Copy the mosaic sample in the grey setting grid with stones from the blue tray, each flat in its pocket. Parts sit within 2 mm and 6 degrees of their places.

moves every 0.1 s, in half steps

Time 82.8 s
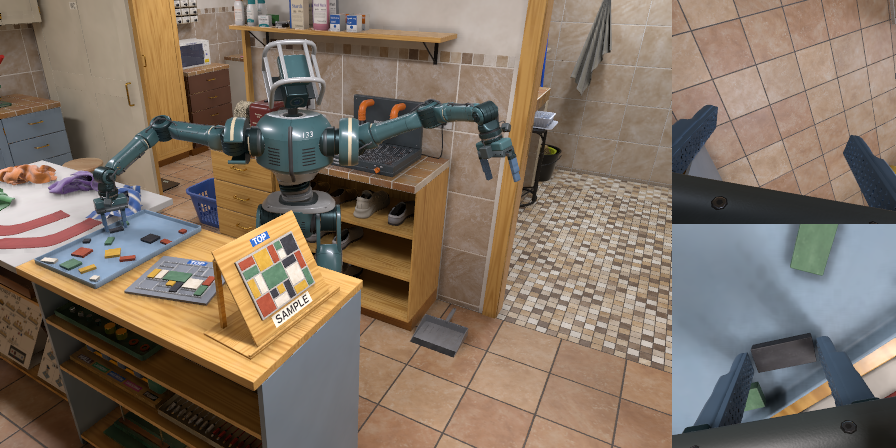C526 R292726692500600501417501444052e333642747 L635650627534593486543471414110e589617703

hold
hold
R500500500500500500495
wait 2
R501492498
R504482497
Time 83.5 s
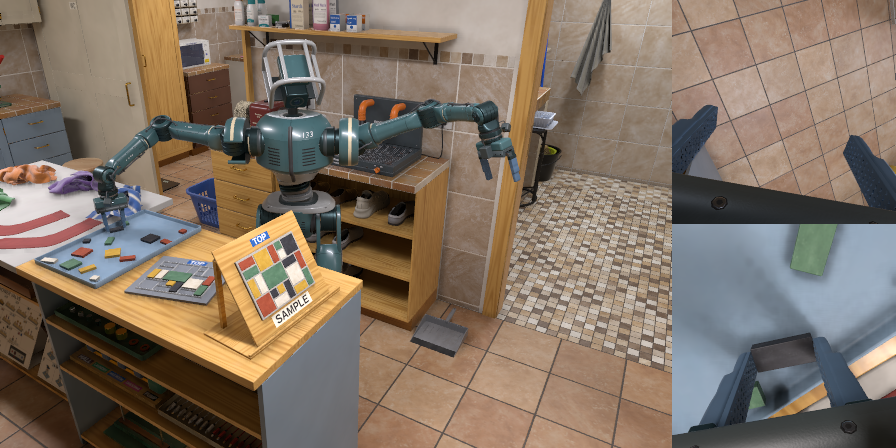C526 R292725691500600501417501444050e333642748 L635650627534593486543471414110e589617703

R513468491
R525460481
R542464462502506501500
R561474445500512500500e497504492
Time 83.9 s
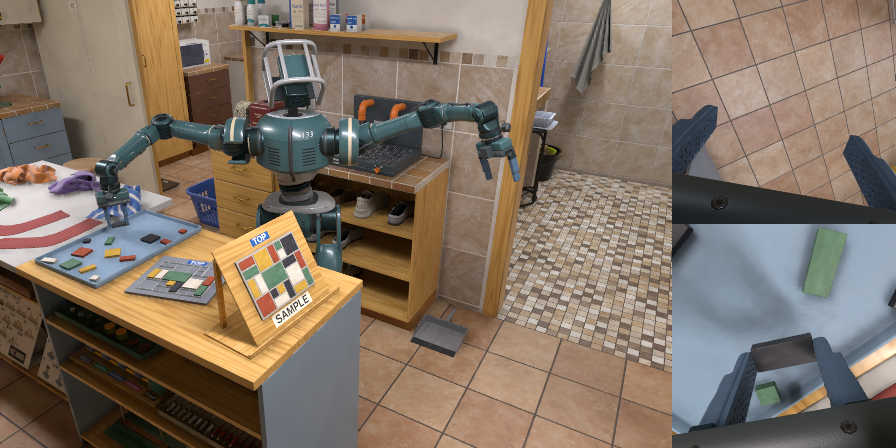C526 R299718686500600501415501447050e333640749 L635650627534593486543471414110e589617703

R576484432500514500500e493510481
R583492427500516500500
R586498426500518500500
R587500424500520500500
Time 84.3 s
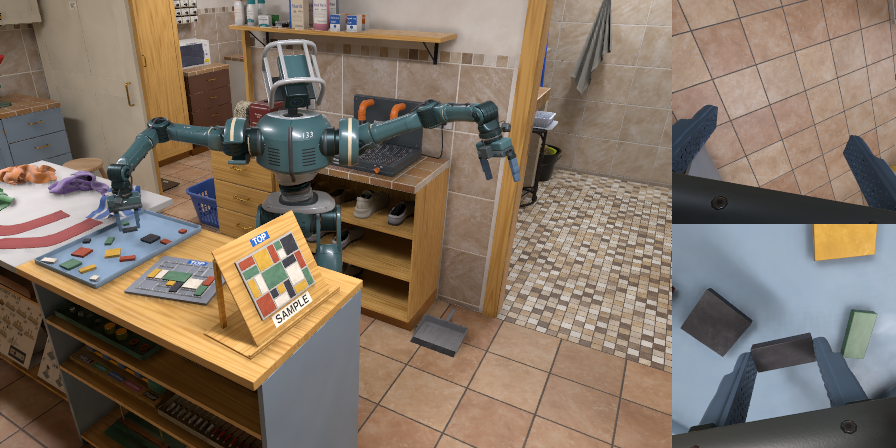C526 R316716671499600501410500457050e331642743 L635650627534593486543471414110e589617703

R586500426500520500500
R587500424498518499500
R584500425499518497500
R587500424501518498500
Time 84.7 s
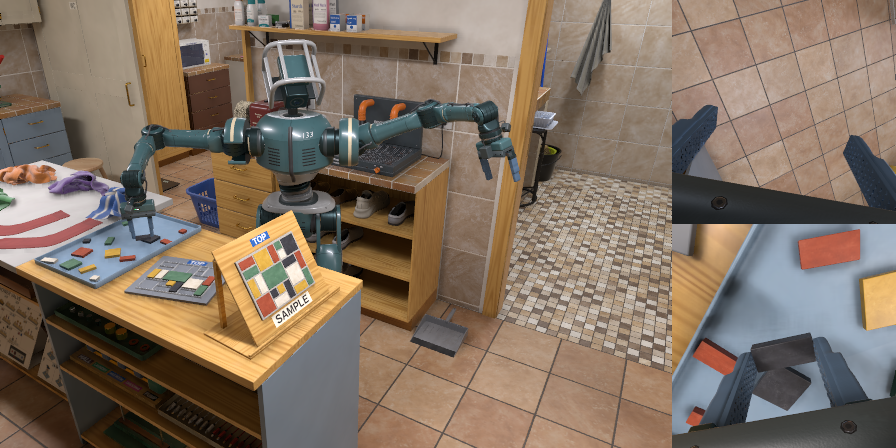C526 R334716655500600501405500470050e329646730 L635650627534593486543471414110e589617703

R586500426500518500500
R584500425500518500500
R583500427500520500500
R584500425500520500500e515522412
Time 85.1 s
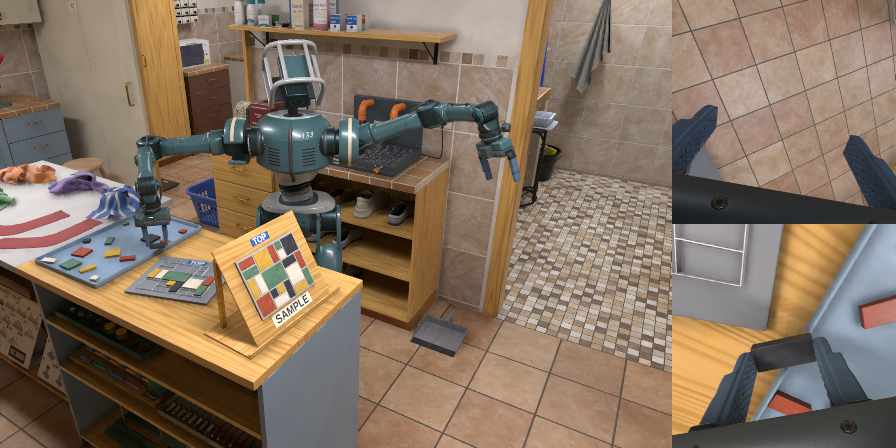C526 R352716639500600501401500483050e330652712 L635650627534593486543471414110e589617703

R584500425498518499500e522518411
R584498425497518501500e529514405
R587500424499520502500e538520405
R587498424500518500500e544516406
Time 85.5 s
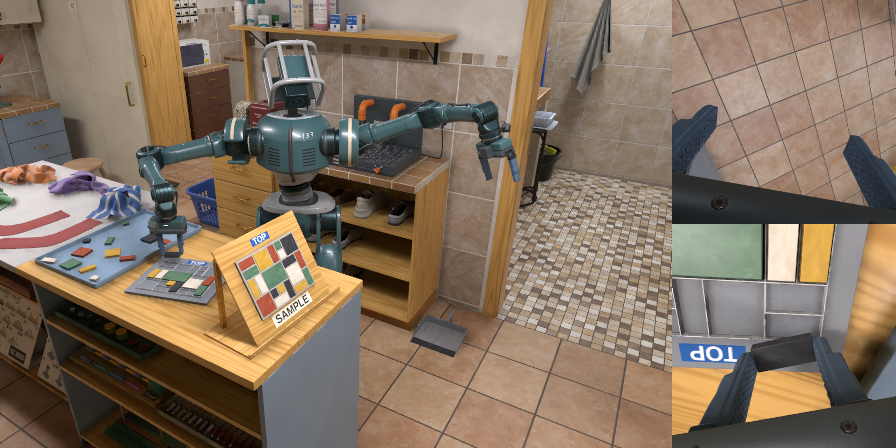C526 R367716625499600500400499495050e336656693 L635650627533593486543471414110e589617703

R586500426501518498500
R582500426498518499500
R580502429497518501500
R569506438499518502500
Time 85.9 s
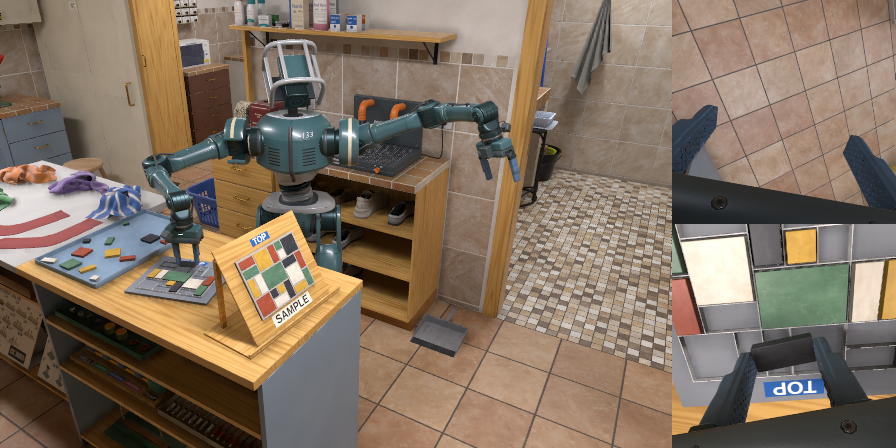C526 R386717608499600501400499510050e347658675 L635650627534593486543471414110e589617703

R557508450500520500500
R542508462498518499500
R526508477498514499500
R515506487500510500500
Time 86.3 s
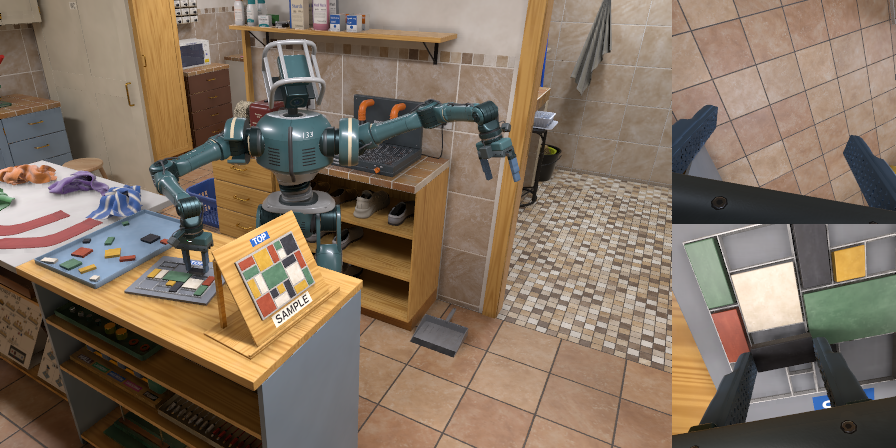C526 R394718601499600500402499522050e356660666 L635650627534593486543471414110e589617703

hold
R501502498
hold
R500500500
R500500500
R502508501
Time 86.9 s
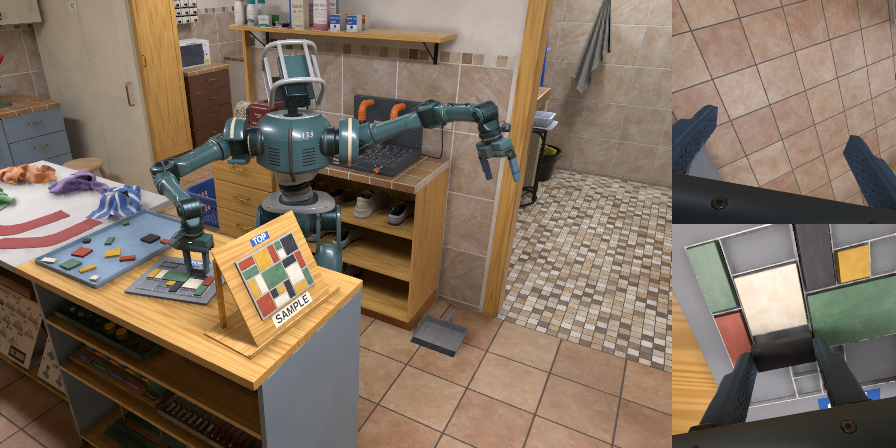C526 R395719601499600501403499523050e357660665 L635650627534593486543471414110e589617703

R502516501
R500518500
R500514500
R500510500
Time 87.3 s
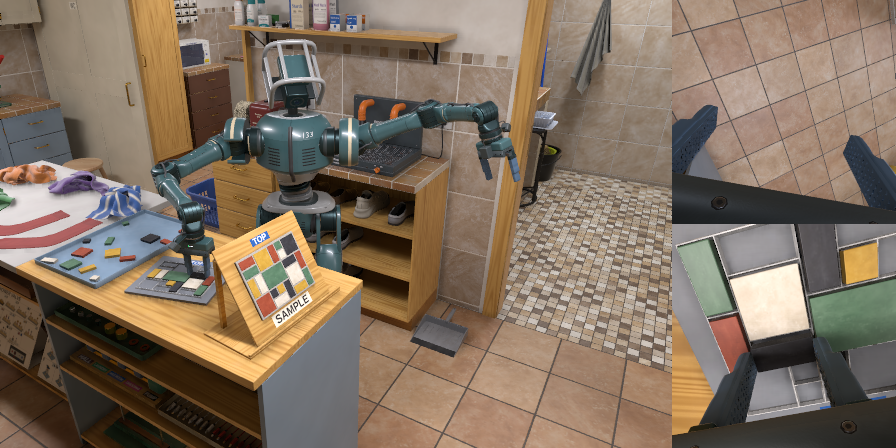C526 R395722601499600501403499523050e358661665 L635650627534593486543471414110e589617703

R500508500499500502510
R500504500499500502508
hold
hold
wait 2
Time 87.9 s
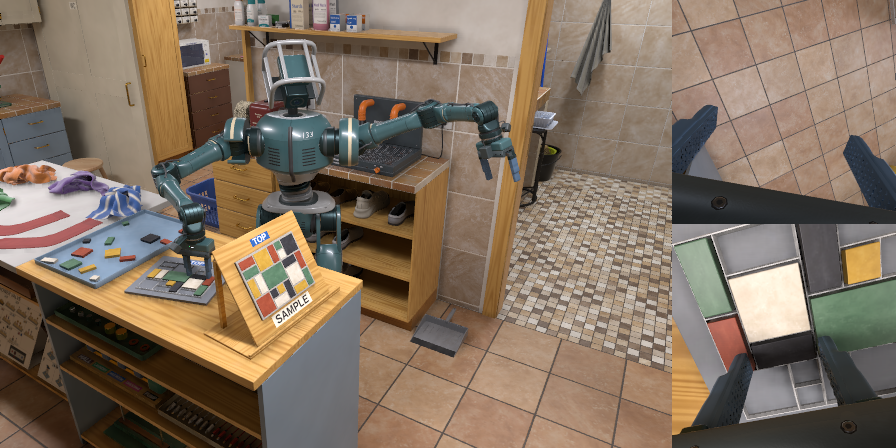C526 R395723601498600500403498523058e358662665 L635650627534593486543471414110e589617703

R496490503
R491482509
R477478525500502500500
R463480540501504498503
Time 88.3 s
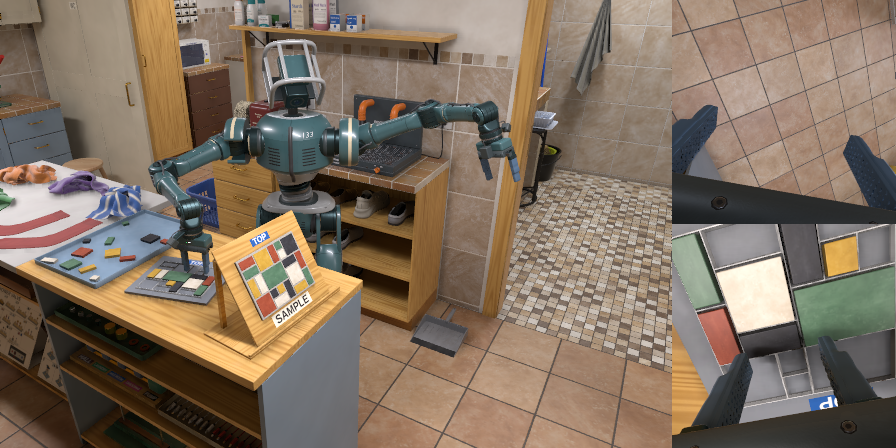C526 R392719604498600500403498524059e355660667 L635650627534593486543471414110e589617703

R449486558501506498500
R438492570500508500500
R431498580500508500500
R428500583500508500500
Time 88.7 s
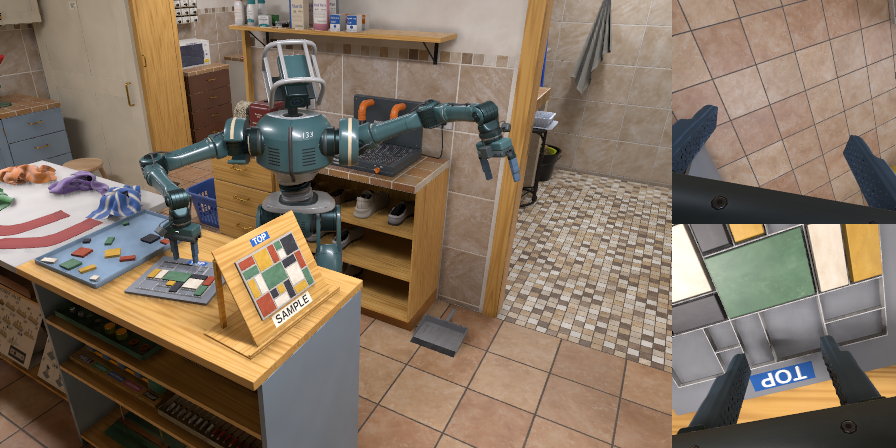C526 R379718619499600500404499529061e343659681 L635650627533593486543471414110e589617703

R424500586502508501500
R424500586503508499503
R424502586501508498500
R427502585500508500500
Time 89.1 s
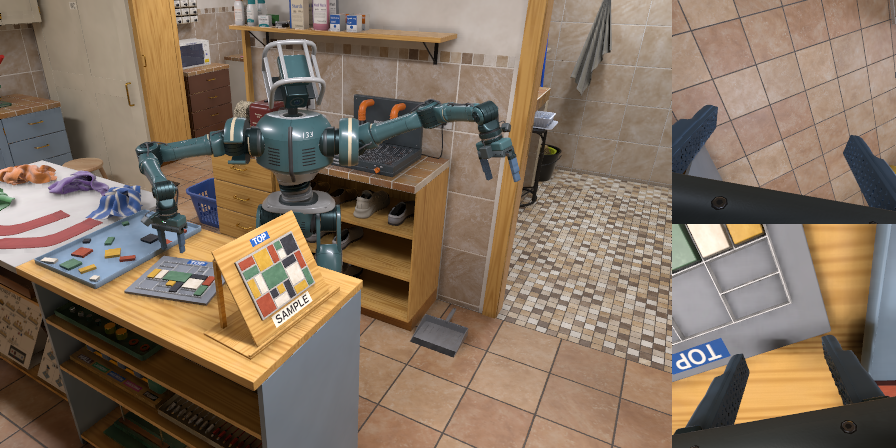C526 R363718637499600500406499534064e332655702 L635650627533593486543471414110e589617703

R424500586502508501500
R425500584502506501500
R424500586500508500500
R424500586500508500500
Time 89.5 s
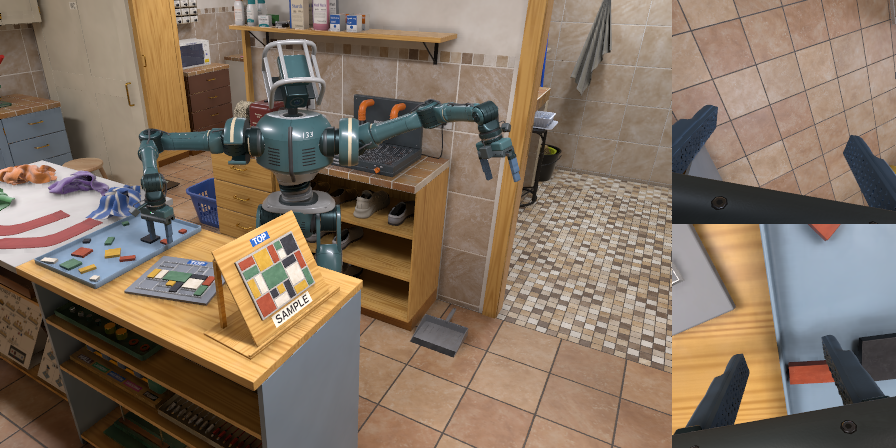C526 R347718655499600500408499540064e329648723 L635650627534593486543471414110e589617703

R428502581501508498500
R435504573501508498500e510476578
R445508560502508501500
R457510548500508500500
